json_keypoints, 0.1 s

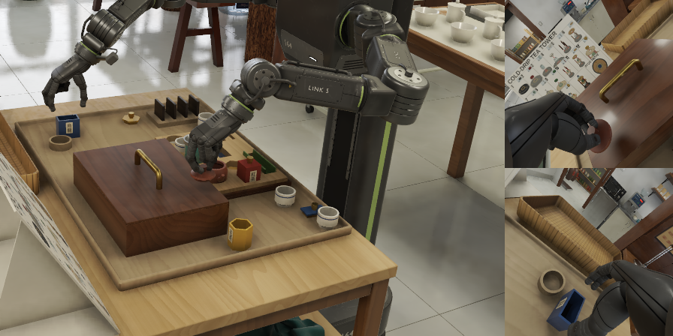R 710 -96 890, 0 0 -100, 100 -9 0, 59, tips 12 4 105, 20 75 106, 5 75 105, -8 34 55, -18 33 50. L 596 383 940, 1 1 -100, -100 5 -1, 7, tips 13 -31 104, 20 -51 105, 5 -50 104, -8 -34 48, -18 -35 43. Base. Camera 1219 1521 1614, -48 -75 -46, -86 50 9
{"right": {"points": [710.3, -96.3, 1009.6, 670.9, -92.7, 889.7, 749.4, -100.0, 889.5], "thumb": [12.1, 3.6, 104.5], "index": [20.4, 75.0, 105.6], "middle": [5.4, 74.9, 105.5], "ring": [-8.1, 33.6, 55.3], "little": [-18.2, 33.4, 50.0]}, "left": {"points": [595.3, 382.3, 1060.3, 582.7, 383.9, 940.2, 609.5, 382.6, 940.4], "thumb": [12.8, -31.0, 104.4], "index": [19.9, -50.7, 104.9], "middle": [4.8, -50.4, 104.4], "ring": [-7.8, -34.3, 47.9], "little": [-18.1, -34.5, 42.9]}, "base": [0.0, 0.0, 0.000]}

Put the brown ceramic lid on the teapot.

{"right": {"points": [710.1, -96.4, 1006.1, 671.0, -93.0, 886.0, 749.6, -100.3, 886.2], "index": [20.4, 75.2, 105.6], "middle": [5.3, 75.1, 105.5], "ring": [-8.1, 33.6, 55.4], "little": [-18.1, 33.4, 50.1]}, "left": {"points": [552.3, 326.9, 1059.2, 542.6, 328.6, 939.2, 562.3, 324.9, 939.2], "thumb": [13.8, -39.3, 101.6], "index": [19.2, -46.8, 104.1], "middle": [4.6, -46.9, 102.9], "ring": [-7.9, -34.5, 47.8], "little": [-17.6, -33.9, 43.4]}, "base": [0.0, 0.2, 0.000]}
